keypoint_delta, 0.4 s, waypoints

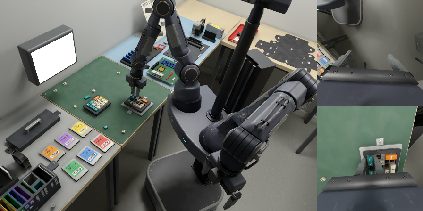R -21 998 1064, 0 100 0, 84 0 -54, 24. L 255 696 353, 0 100 0, 42 0 -91, 110. Base. Camera 1054, 8 71 70, 99 -11 0

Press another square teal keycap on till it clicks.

R501512501515499491487499509 L500500500 B500500500
